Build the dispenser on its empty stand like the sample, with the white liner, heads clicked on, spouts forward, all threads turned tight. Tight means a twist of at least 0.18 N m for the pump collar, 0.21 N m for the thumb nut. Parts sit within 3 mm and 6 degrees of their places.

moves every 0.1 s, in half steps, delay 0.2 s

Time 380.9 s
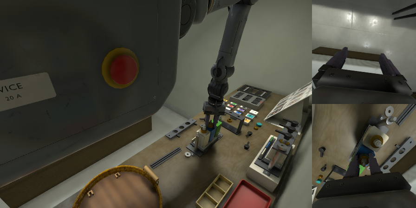C530 R569621408500600500401500514030e571476402 L384590402500600500423500436094e397564317

R500502500500500500510
hold
hold
hold
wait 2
R500500500500492500500
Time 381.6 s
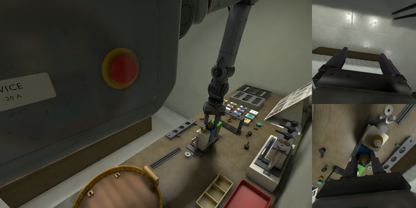C530 R569621408500600500401500515040e571476402 L384590402500600500423500436094e397564317

R500500500500456500500
R500500500500418500500
R500500500500402500500
R500500500500400500500
R500500500501398498500
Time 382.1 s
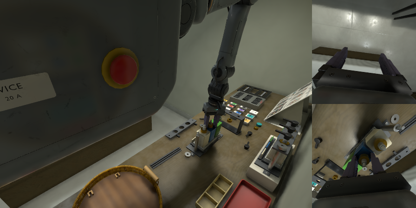C530 R570621408500600500404500472040e570476403 L384590402500600500423500436094e397564317

R499500502500398500500
R500498500500398500500
R500498500500398500500
R500500500500398500500
R499500502500398500500
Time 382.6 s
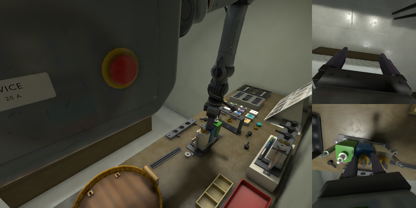C530 R570621408500600500470500405040e568475405 L384590402500600500423500436094e397564317

R500500500500398500500
R500500500500400500500
R500500500500398500500
R500500500500398500500
R500500500500398500500
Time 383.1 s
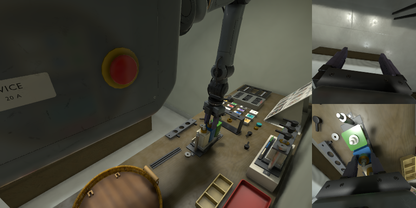C530 R569621409500600500562500422040e566475407 L384590402500600500423500436094e397564317

R500500500500398500500
R500500500500400500500
R500498500500400500500
R500498500500398500500
R500500500500404500500
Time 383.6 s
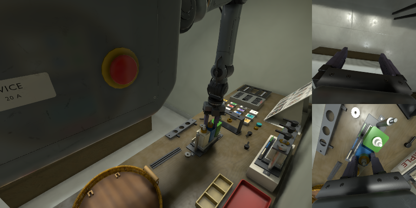C530 R569621409500600500600500508040e564475409 L384590402500600500423500436094e397564317

R500500500499442502500
R500500500500482500500
R502500501500498500500
R500500500500500500460
hold
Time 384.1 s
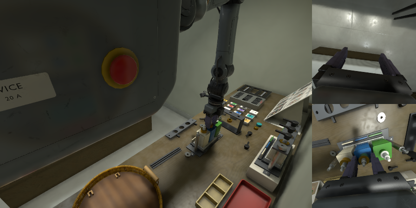C530 R569621409500600500580500560040e563475410 L384590402500600500423500436094e397564317

hold
hold
hold
hold
R500500500500508500500
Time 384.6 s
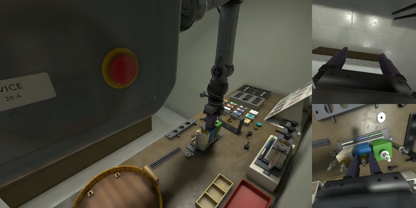C530 R569621409500600500580500560030e563475410 L384590402500600500423500436094e397564317

R500500500500546500500
R500502500500586500500
R500502500500602500500
R500500500500604500500
R500500500502606501500
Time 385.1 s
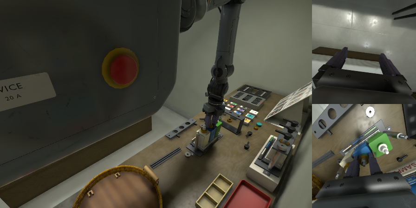C530 R570621409500600500600500499030e565475409 L384590402500600500423500436094e397564317

R500502500500606500500
R499502502500606500500
R499500502500606500500
R500500500502606501500
R500502500502606501500
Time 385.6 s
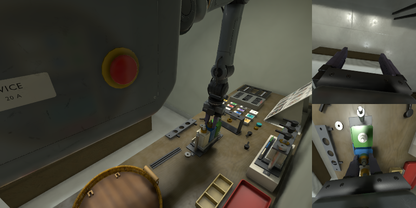C530 R570621409500600500560500420030e567475407 L384590402500600500423500436094e397564317

R499502502500606500500
R499500502500606500500
R499500502500606500500
R502500501500606500500
R500500500500606500500
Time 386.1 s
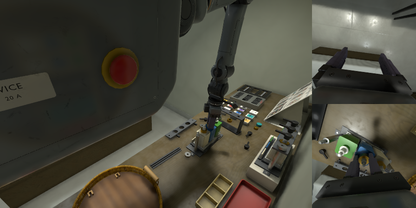C530 R569621409500600500454500411030e569475405 L384590402500600500423500436094e397564317

R500502500501606498500
R500502500500606500500
R502500501500606500500
R499500502500606500500
R500502500500598500500
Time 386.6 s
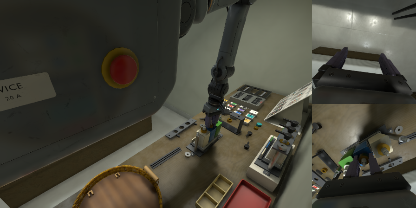C530 R569621409500600500401500483030e570476403 L384590402500600500423500436094e397564317

R500500500500560500500
R500500500500522500500
hold
hold
R500500500500500500510
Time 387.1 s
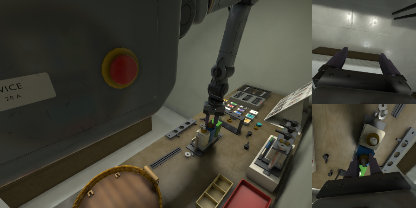C530 R569621409500600500405500531030e571476402 L384590402500600500423500436094e397564317

hold
hold
hold
R500500500500492500500
R500500500500456500500
R500500500500418500500
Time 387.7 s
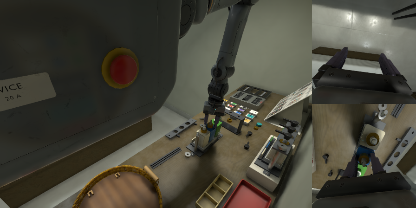C530 R569621409500600500404500529040e571476402 L384590402500600500423500436094e397564317

R500500500500402500500
R500500500500398500500
R500500500500398500500
R500500500500398500500
R500500500500398500500
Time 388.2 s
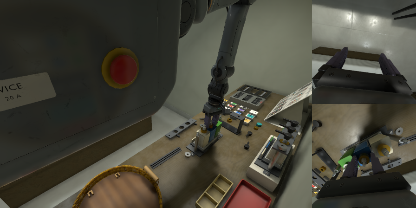C530 R569621409500600500418500443040e569476404 L384590402500600500423500436094e397564317

R500500500500398500500
R500500500500398500500
R499500502502398501500
R500500500500398500500
R500500500500398500500
